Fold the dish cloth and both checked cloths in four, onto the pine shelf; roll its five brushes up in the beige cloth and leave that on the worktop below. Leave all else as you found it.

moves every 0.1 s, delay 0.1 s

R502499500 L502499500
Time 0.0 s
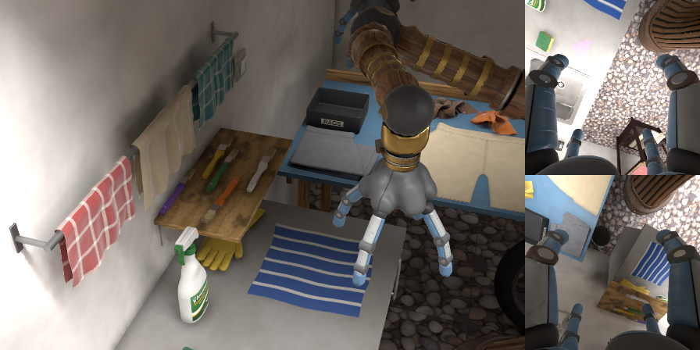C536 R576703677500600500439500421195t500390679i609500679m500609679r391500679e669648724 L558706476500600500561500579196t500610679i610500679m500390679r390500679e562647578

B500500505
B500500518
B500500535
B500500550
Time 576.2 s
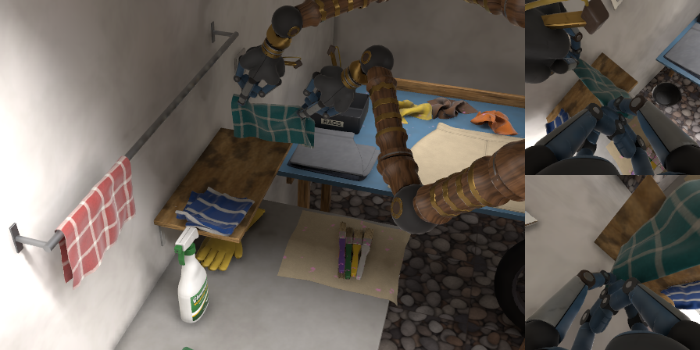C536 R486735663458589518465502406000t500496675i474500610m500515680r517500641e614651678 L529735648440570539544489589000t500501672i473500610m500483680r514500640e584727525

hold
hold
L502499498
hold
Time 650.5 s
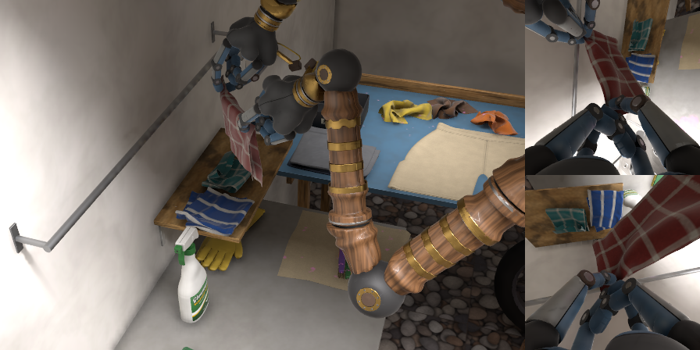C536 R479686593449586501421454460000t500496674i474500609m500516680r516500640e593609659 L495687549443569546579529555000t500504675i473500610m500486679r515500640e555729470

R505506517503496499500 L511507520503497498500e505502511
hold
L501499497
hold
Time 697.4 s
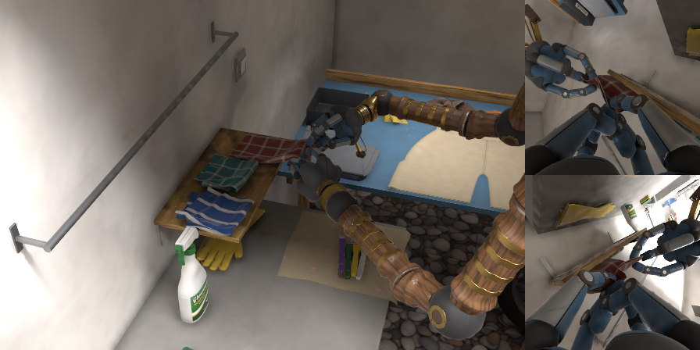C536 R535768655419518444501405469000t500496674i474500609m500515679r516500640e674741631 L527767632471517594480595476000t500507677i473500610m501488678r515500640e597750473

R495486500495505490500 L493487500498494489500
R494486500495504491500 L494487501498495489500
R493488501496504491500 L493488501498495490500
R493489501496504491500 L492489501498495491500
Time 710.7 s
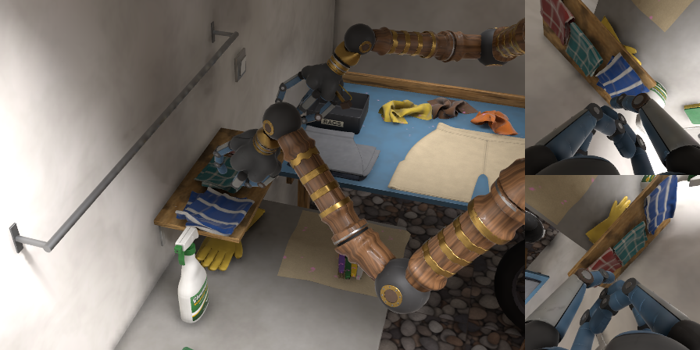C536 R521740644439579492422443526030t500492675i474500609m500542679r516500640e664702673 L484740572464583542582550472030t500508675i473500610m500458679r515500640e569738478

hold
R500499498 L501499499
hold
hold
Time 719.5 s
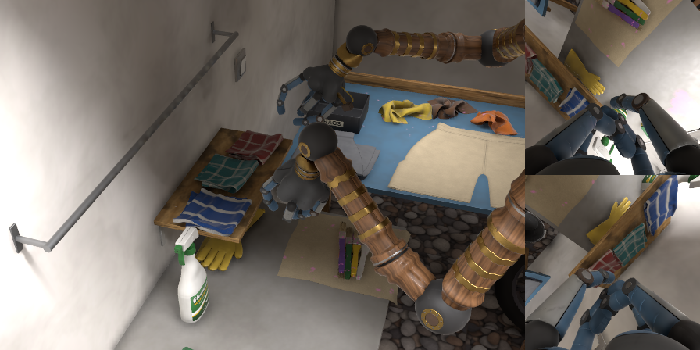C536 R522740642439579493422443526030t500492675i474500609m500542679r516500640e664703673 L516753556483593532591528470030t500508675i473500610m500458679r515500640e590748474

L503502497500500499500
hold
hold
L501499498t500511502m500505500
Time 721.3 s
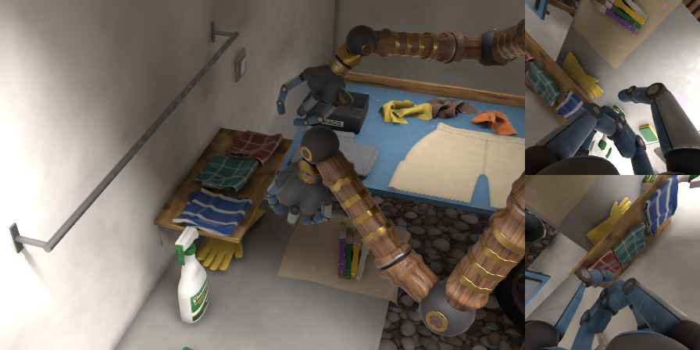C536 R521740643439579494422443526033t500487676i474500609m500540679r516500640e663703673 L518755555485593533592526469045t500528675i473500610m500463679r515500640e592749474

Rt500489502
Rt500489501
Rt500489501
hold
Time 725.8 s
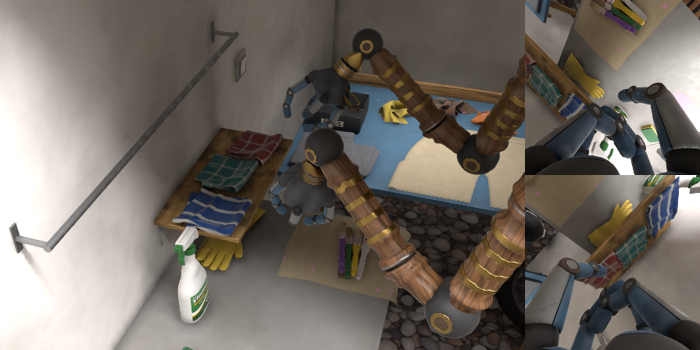C536 R526742642438578492423441524045t500473675i474500609m500537679r516500640e643748608 L520755556483592534590528467045t500528675i473500610m500463679r515500640e595749473

R525510497500496503500 L514503501502503504500
R526512497500496503500 L515505500503503504500
R527514496501496503500 L516506500503504505500
R529514495501496503500 L517507501503504506500
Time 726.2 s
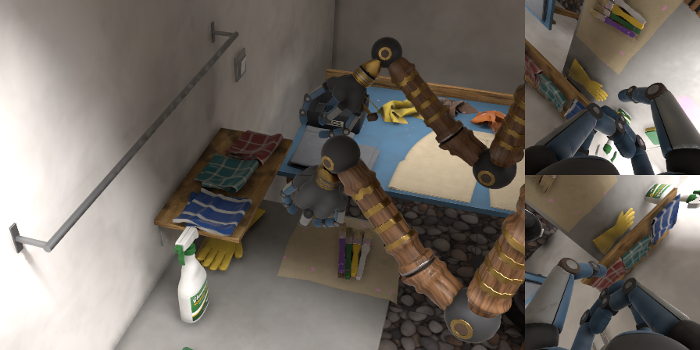C536 R536746641435575490424438520045t500473675i474500609m500537679r516500640e651752597 L526757557480590538587534464045t500528675i473500610m500463679r515500640e604752472

R532516495501496503500 L520508501503504506500
R533517494501496503500 L521510500504505506500
R533519494501495504500 L522512500504505506500
R533520494500495504500 L523512500504505506500
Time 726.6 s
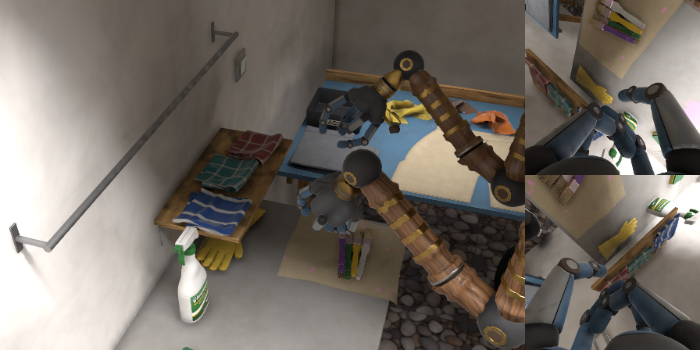C536 R549753639432572487427433514045t500473675i474500609m500537679r516500640e659754582 L534761558475586544581543460045t500528675i473500610m500463679r515500640e621754471

R534522493500495504500 L525514500504505507500e551498498
R535523492501494504500 L525516499504505507500e554495498
R535524491501494504500 L526517499504505507500
R534524491501494504500 L527518499504505507500e549490487
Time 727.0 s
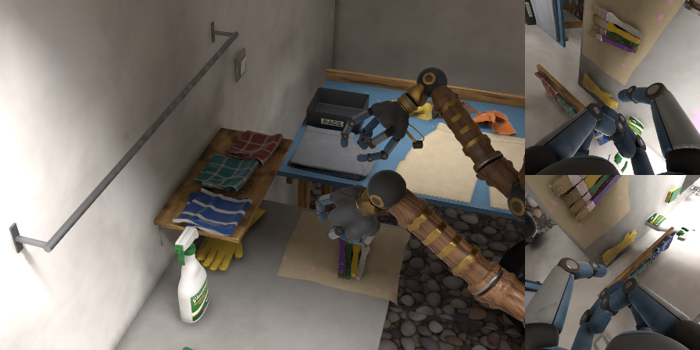C536 R566764636428566481432427507045t500473675i474500609m500537679r516500640e664754566 L545768558471580552572555457045t500528675i473500610m500463679r515500640e643753469

R534525490501494504500 L528519498504505507500e542489477
R534526490501494504500 L528519498504506507500e536489470
R533527489501494504500 L528520497504506508500e536487473
R532527489501494504500 L528521497505506508500e538484477
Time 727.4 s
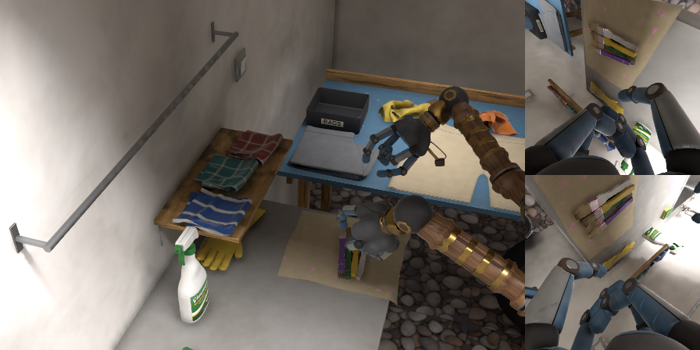C536 R581776632425561476437422499045t500473675i474500609m500537679r516500640e668751553 L557776558468573560561564454045t500528675i473500610m500463679r515500640e662748460

R533527489501494505500 L530523496505506508500e536482476
R533528487501493505500e500496488 L533524495505506508500
R532528485501493505500e496497489 L534526494505506508500
R531528484501493505500e497498492 L534529493505506508500
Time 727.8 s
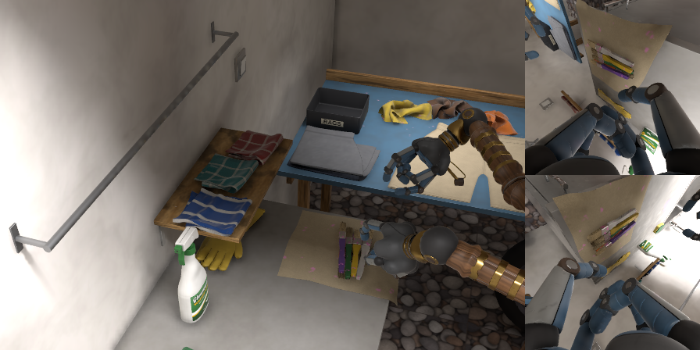C536 R594786627423556470443418493045t500473675i474500609m500537679r516500640e669750546 L569785557466566567550573454045t500528675i473500610m500463679r515500640e677741448

R528528484501493504500e501499496 L533530493505506508500
R525529485501494504500e503499498 L531530494505506508500
R521528486500494504500e503500501 L527530495505506507500
R518528487501494504500e503501504 L524530496504506507500
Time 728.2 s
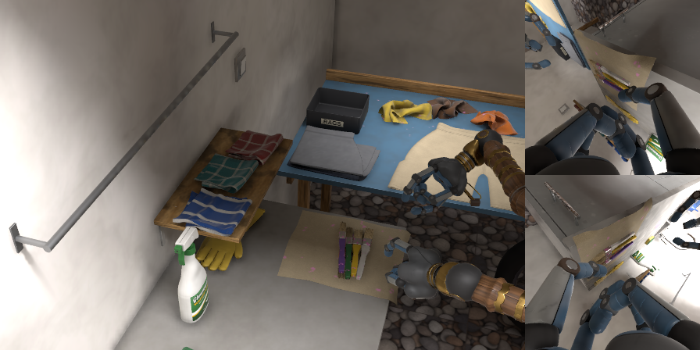C536 R607801619421549463453413486045t500473675i474500609m500537679r516500640e669749543 L585800554465555576534583456045t500528675i473500610m500463679r515500640e682734433

R514527489501494503500e503501506 L519529498504505507500
R511526491501495503500e502502507 L515528499503505506500
R507526492501496502500 L511526501502504504500
R505525493501497502500 L509525502502503503500
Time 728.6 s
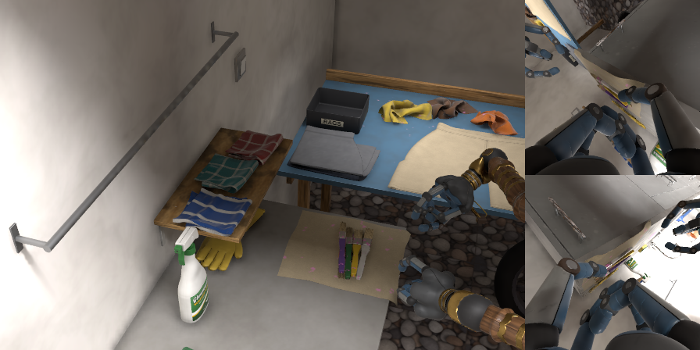C536 R613813614422544457460410481045t500473675i474500609m500537679r516500640e670749545 L593812553466548581523588458045t500528675i473500610m500463679r515500640e670735418

R504523494501497501500 L508524503502502503500
R503522494500497501500 L506522504502502503500
R502520495500498501500 L506520503501502502500
R501517496 L504517503501502502500
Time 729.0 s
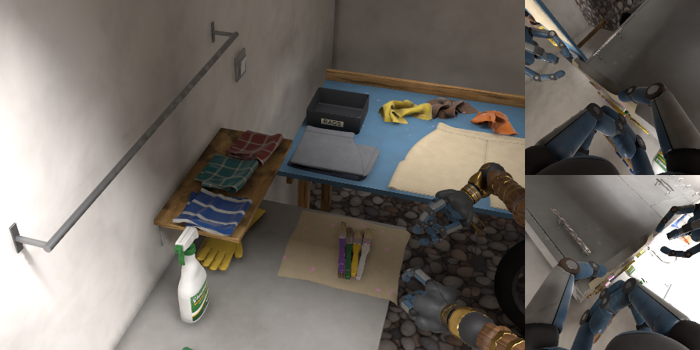C536 R614823611422542453464409479045t500473675i474500609m500537679r516500640e671750549 L596822555467543584517590460045t500528675i473500610m500463679r515500640e654738413

R501509498501499500500 L502510501
R501502499 L501502500
hold
hold
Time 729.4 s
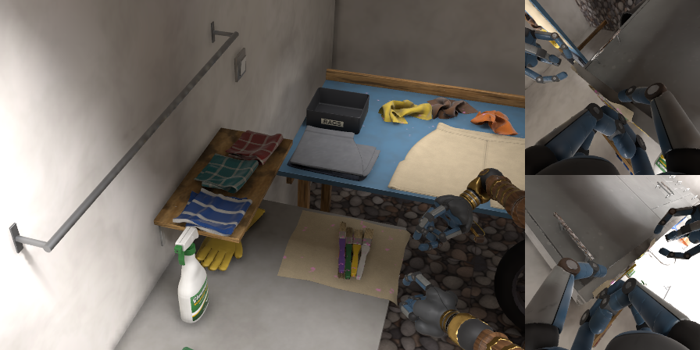C536 R615826610422542453464409478045t500473675i474500609m500537679r516500640e671751550 L596826556468542585516591461045t500528675i473500610m500463679r515500640e646740413

hold
hold
R500501501 L500501501
R500501502 L500501502
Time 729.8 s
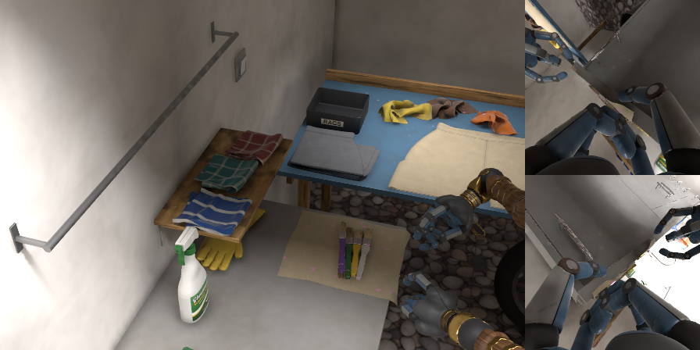C536 R615826610422542453464409478045t500473675i474500609m500537679r516500640e671751550 L597826556468542585516591461045t500528675i473500610m500463679r515500640e647740413

hold
hold
hold
R500500500 L500500499
R499500501 L499501499
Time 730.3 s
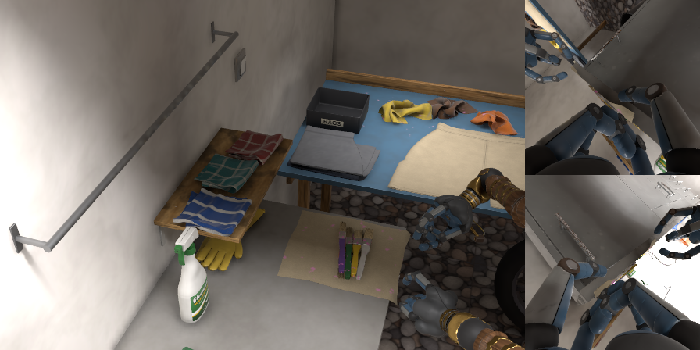C536 R615827611422542453464409478045t500473675i474500609m500537679r516500640e671751551 L596826556468542585516591461045t500528675i473500610m500463679r515500640e647740413

R498500502 L498501499
R497500502 L497501500
R497500502 L497501500
R498500503 L498501499
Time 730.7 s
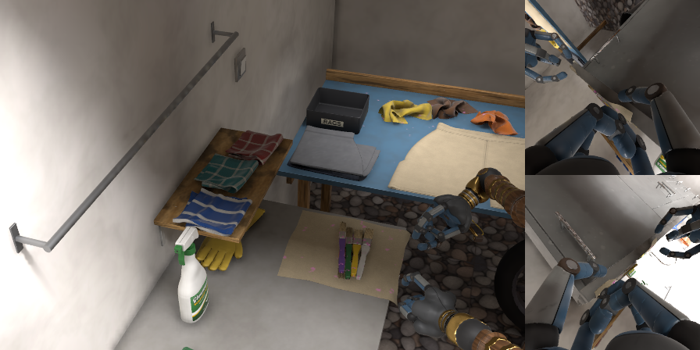C536 R614827611422542453464409478045t500473675i474500609m500537679r516500640e671751551 L595827556468542585516591461045t500528675i473500610m500463679r515500640e645740413

R498500503 L498501499
R497500503 L497501499
R497500503 L496500500
R497500503 L496500500
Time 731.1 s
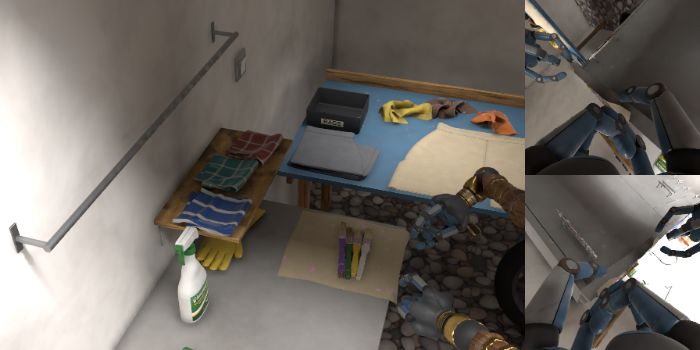C536 R612827613422542453464409478045t500473675i474500609m500537679r516500640e670751553 L594827556468542585516591461045t500528675i473500610m500463679r515500640e644741413

R496500502 L496501500
R496500502 L496501500
R496500502 L496500500
R496500503 L496499500
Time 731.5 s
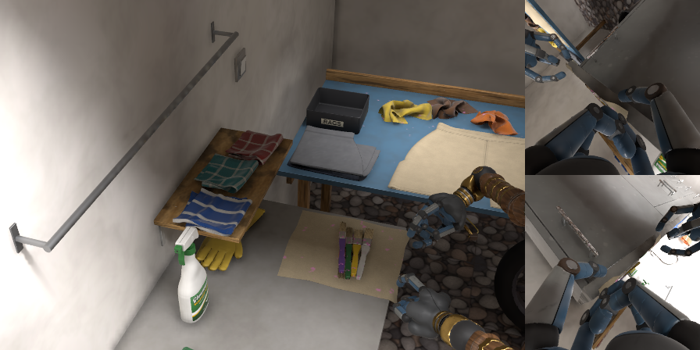C536 R611827614423542453464409478045t500473675i474500609m500537679r516500640e670752554 L592827556468542585516591461045t500528675i473500610m500463679r515500640e642741413

R496500502 L495499501
R496500502 L495500502
R496500502 L495500502
R496499502 L496499501
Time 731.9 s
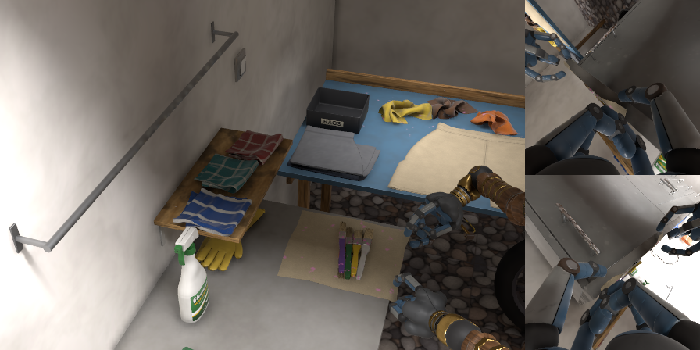C536 R608827615423542453464409478045t500473675i474500609m500537679r516500640e670752555 L590827556468542585516591461045t500528675i473500610m500463679r515500640e641741414

R496499501 L496498501
R497499501 L495498501
R497498501 L495498502
R497498501 L496497501
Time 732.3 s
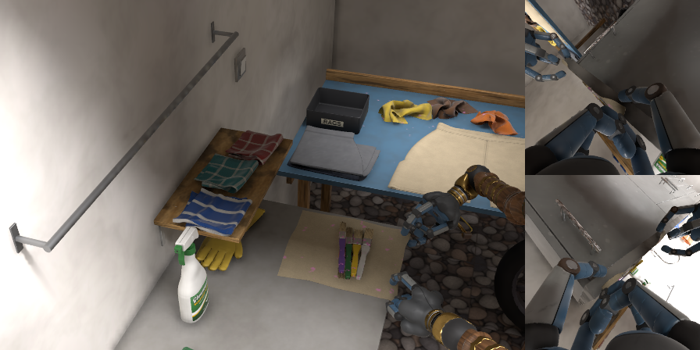C536 R607827615423542453464409478045t500473675i474500609m500537679r516500640e670752556 L587827557468542585516591461045t500528675i473500610m500463679r515500640e640742414

R498498501 L498496501
R499497501 L499496500
R499495500 L500495500
R500494500 L500495500
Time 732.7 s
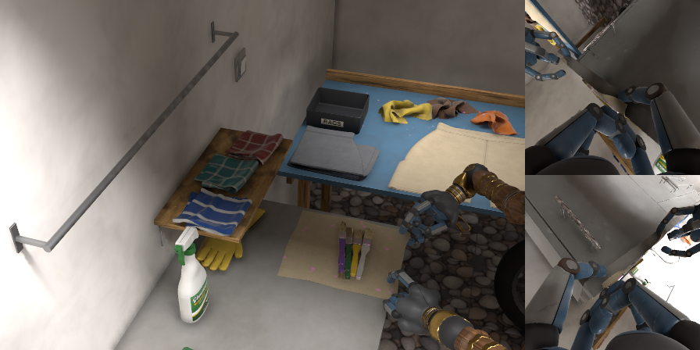C536 R605826616423542453464409478045t500473675i474500609m500537679r516500640e670752556 L586826557468542585516591461045t500528675i473500610m500463679r515500640e640742415

R500494500 L500494500
R500494500t500502499 L500494500
R500494499t500503497 L501494500
R500495499t500505496 L500494500
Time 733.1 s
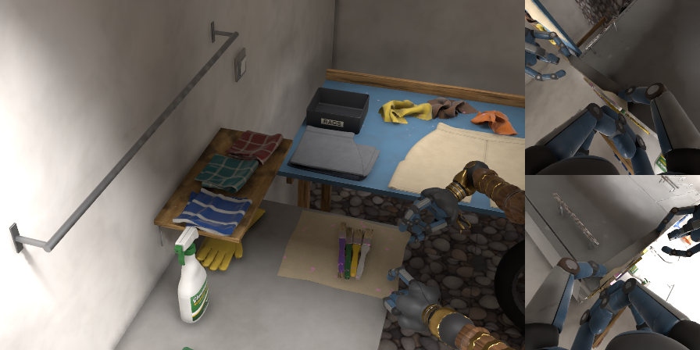C536 R605824616423542453464409478045t500472675i474500609m500537679r516500640e670752555 L586823558468542585516591461045t500528675i473500610m500463679r515500640e642741414

R500495500t500503497 L500494500
R500494500t500499498 L500494500
R501494500 L500494500
R500494500t500494500 L500495500
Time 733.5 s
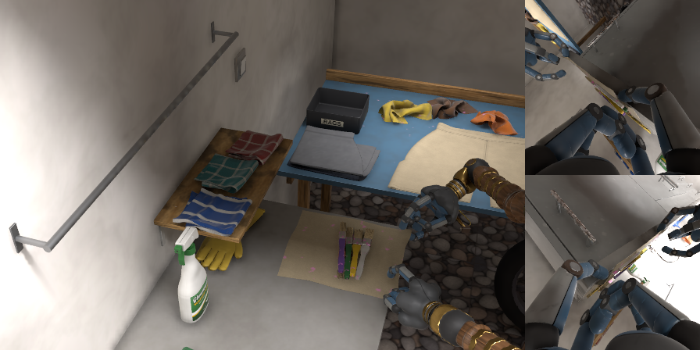C536 R605821616423542453464409478042t500476671i474500609m500537679r516500640e670752554 L586821558468542585516591461045t500528675i473500610m500463679r515500640e645741414

R500495500t500499499 L500495500t500497497
R499495500t500502498 L499495500
R498495500t500504497 L499496500t500498497
R498496501t500504497 L500497500
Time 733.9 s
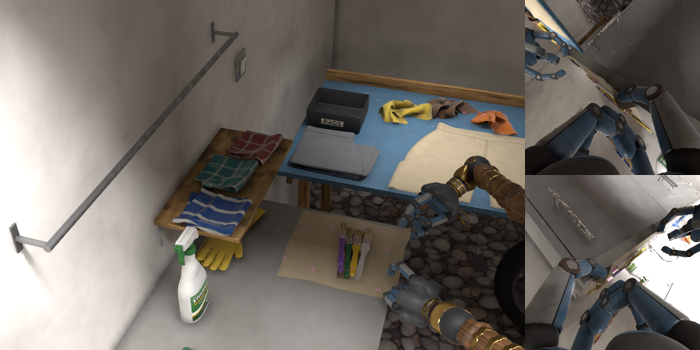C536 R605819616423542453464409478044t500473670i474500609m500537679r516500640e670751553 L585818558468542585516591461043t500525673i473500610m500463679r515500640e646741414

R498497501t500503497 L500497501t500501499
R498497501t500503497 L499497501t500501499
R498498501
R498498501t500502497 L499498500t500499498
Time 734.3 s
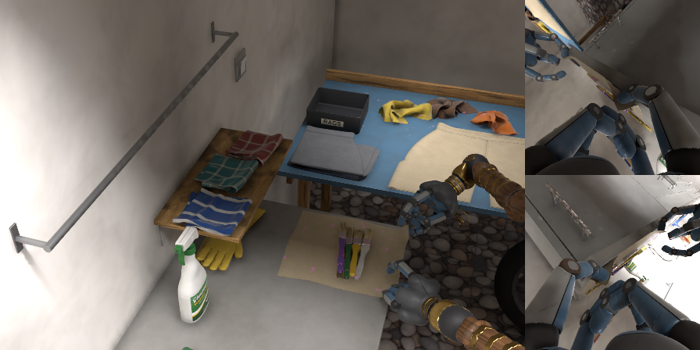C536 R603818617423542453464409478040t500478666i474500609m500537679r516500640e670751553 L585817558468542585516591461043t500526672i473500610m500463679r515500640e647741415

R498499501
R498499501t500501499 L499498500t500498498
R498499500 Lt500498498
Lt500498498
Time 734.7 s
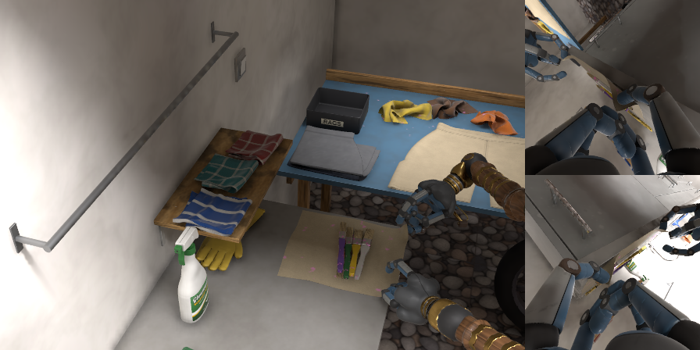C536 R602817617422542453464409478038t500480664i474500609m500537679r516500640e670752554 L584817558468542585516591461042t500525670i473500610m500463679r515500640e647741415

Lt500498498
Rt500500501 Lt500498498
Lt500498498
Rt500499501 Lt500498498
Rt500499501 Lt500499498
Rt500499501
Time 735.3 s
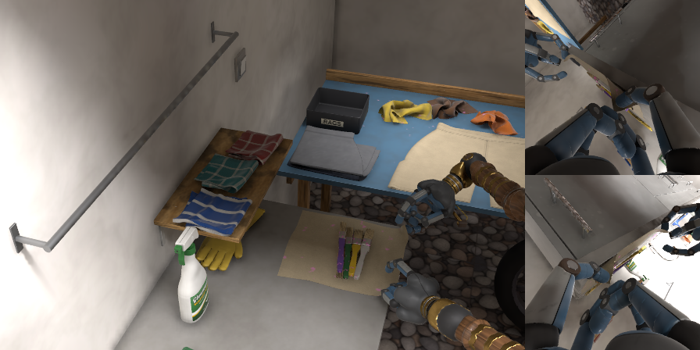C536 R602817617422542453464409478038t500480665i474500609m500537679r516500640e670752554 L584817558468542585516591461039t500521666i473500610m500463679r515500640e647741415

Rt500499502
hold
Rt500499502 Le497500499
R501500500499501499500t500499502 L500500500500499499500t500500501
R500501500498503497500t500499502 L500500501500498497500
R500502500498504496500t500499502 L500500501500497496500
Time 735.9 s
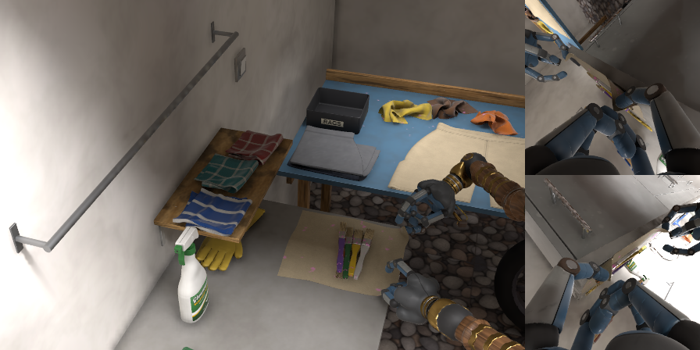C536 R602817617422542453463409479040t500478668i474500609m500537679r516500640e670752554 L584817558467542584516591461038t500521665i473500610m500463679r515500640e647741415

R500502500498504496500 L500501500499496495500t500501501
R499501500497505496500t500500498 L500501500499495494500t500501502
R499502500496506495500t500493500 L500501501500495493500
R499503500496506494500t500491501 L499501501500494493500t500501502
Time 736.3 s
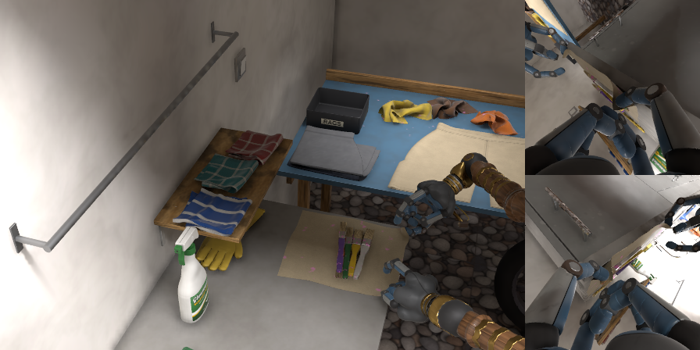C536 R601818617422546456456411485040t500478669i474500609m500537679r516500640e670751551 L584817558466546582526589461039t500521666i473500610m500463679r515500640e655741419

R498503500497506494500t500491501 L498501501499494493500t500501502
R498503500496507493500t500491501 L499501501499494492500t500501502
R497503501496507493500t500493500e495498491 L499501501500494491500t500501502
R497503500496507493500t500497499 L498501501500493491500
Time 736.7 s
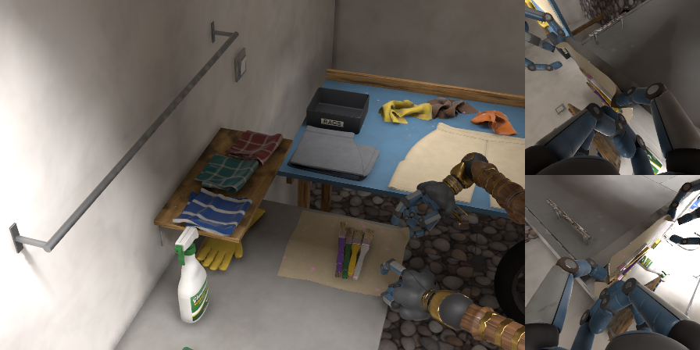C536 R601819617423550460448415494044t500473667i474500609m500537679r516500640e670750548 L583818559464550579537585463040t500522669i473500610m500463679r515500640e665741427

R498503500496508493500t500502497 L498501501499493492500t500500498
R498503500495507494500t500507496 L498501501499494492500t500501499e516498519
R498503500495507494500t500511494 L499501501499494492500t500501499
R498502500496507494500t500511494 L499501500499494492500t500500498
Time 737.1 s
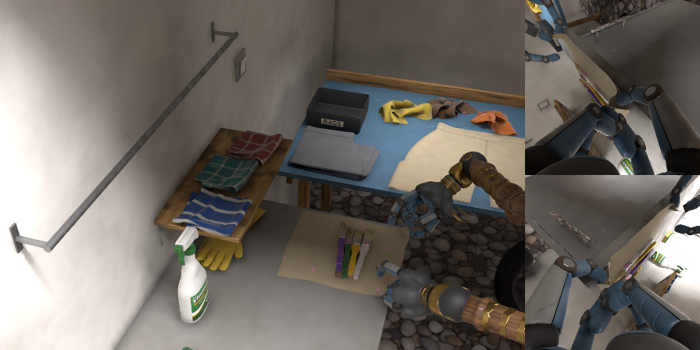C536 R600821618425556466438422507042t500475662i474500609m500537679r516500640e669749545 L582819559463556574554578468041t500523669i473500610m500463679r515500640e673740436

R498500500497506494500t500503500 L498501499499494493500t500499498
R498500500497505494500t500498503 L498501500500495493500
R499500500497505495500t500496505 L499500500500495494500t500498498
R499500500498504496500t500497504e495499495 L499500500500496495500t500498497
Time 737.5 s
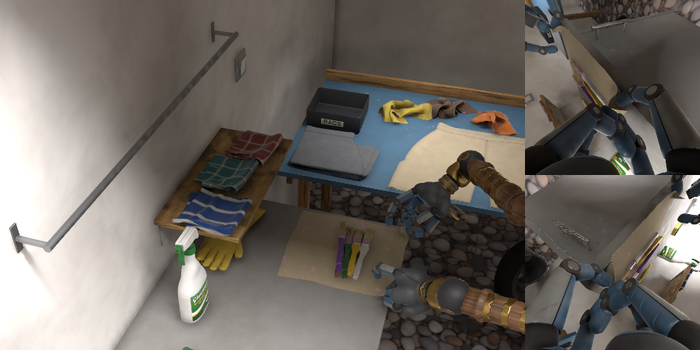C536 R599821618427561469432429518035t500483659i474500609m500537679r516500640e668748542 L581820559464561571565571473040t500523667i473500610m500463679r515500640e678739443

R499500500498504497500t500498503 L499500500500497496500
L499500500500498497500
R499500499500501499500
Rt500497501
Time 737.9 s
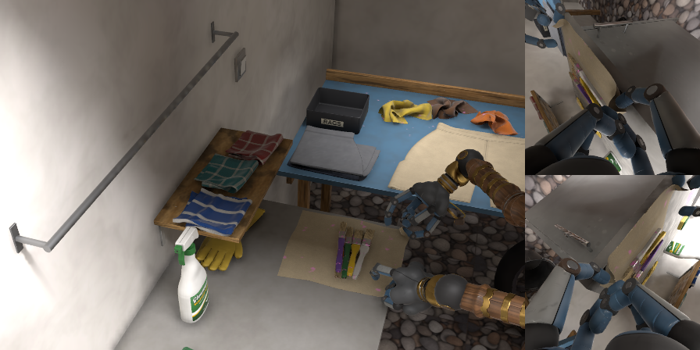C536 R599822619429564471430433524037t500481663i474500609m500537679r516500640e667748541 L581820559464563569571567476038t500521664i473500610m500463679r515500640e680739447

hold
Rt500496501
Rt500497502 Lt500495500m500505500
Rt500497503 Lt500493505m500506501
Rt500498504 Lt500493505m500506501
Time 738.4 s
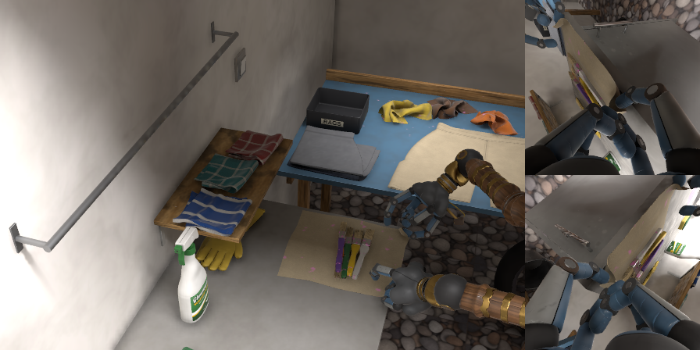C536 R598822619429564472430433524038t500479662i474500609m500537679r516500640e667748540 L581820559464563569571566476038t500521664i473500610m500463679r515500640e680739448

Rt500501499 Lt500493504m500506500
Rt500500498 Lt500493503m500506500
Rt500497499 Lt500492502m500506500
Rt500495500 Lt500491500m500506500
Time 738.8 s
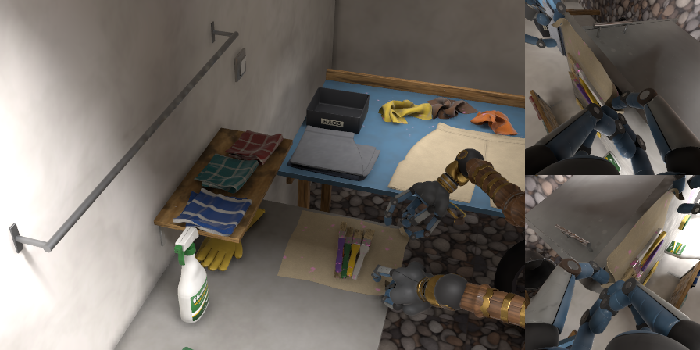C536 R599822619429565472430433524038t500480662i474500609m500537679r516500640e667748540 L581820559464563569571566476020t500511670i473500610m500471680r515500640e680739448

R500500500t500495500 Lt500491499m500506500
Rt500496499 Lt500495500m500506500
Rt500500498 Lm500506500
Rt500505496 Lt500498498m500506500
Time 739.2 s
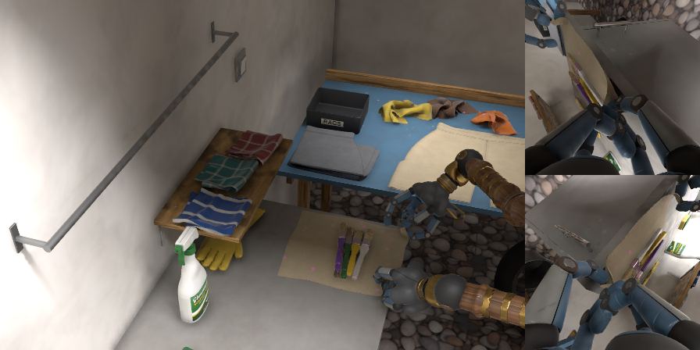C536 R598822619429564472430433524042t500476660i474500609m500537679r516500640e667748540 L581820559464563569571566476004t500501670i473500610m500477680r515500640e680739448

Rt500509495 Lm500507499
Rt500505500 Lm500509497
Rt500501504 Lt500499498m500510496
Rt500500505m500498500 Lm500510495
